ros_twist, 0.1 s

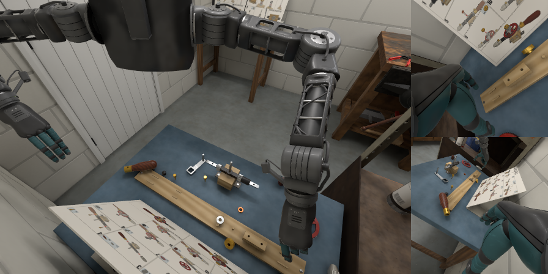R 410 -232 193, 2 0 -100, 51 86 0, 96, tips 15 -12 123, 21 106 124, 4 106 125, -13 107 122. L 615 454 96, 1 38 -93, -92 36 13, 54, tips 15 0 125, 15 -94 125, 7 -43 74, -10 -41 66. Base. Camera 751 230 614, -68 -1 -73, -3 100 1

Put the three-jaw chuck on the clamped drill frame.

right_twist: {linear: {x: 0.000, y: 0.000, z: 0.000}, angular: {x: 0.00, y: 0.00, z: 0.00}}
right_gripper: {position: 0.096}
right_thumb: {thumb_x: 0.000, thumb_y: 0.000, thumb_z: 0.000}
right_index: {index_x: 0.000, index_y: 0.000, index_z: 0.000}
right_middle: {middle_x: 0.000, middle_y: 0.000, middle_z: 0.000}
right_ring: {ring_x: 0.000, ring_y: 0.000, ring_z: 0.000}
left_twist: {linear: {x: 0.127, y: 0.182, z: -0.049}, angular: {x: 0.18, y: -0.30, z: 0.01}}
left_gripper: {position: 0.054}
left_thumb: {thumb_x: 0.000, thumb_y: 0.000, thumb_z: 0.000}
left_index: {index_x: 0.000, index_y: 0.000, index_z: 0.000}
left_middle: {middle_x: 0.000, middle_y: 0.000, middle_z: 0.000}
left_ring: {ring_x: 0.000, ring_y: 0.000, ring_z: 0.000}
cmd_vel: {linear: {x: 0.000, y: 0.000}, angular: {z: 0.00}}
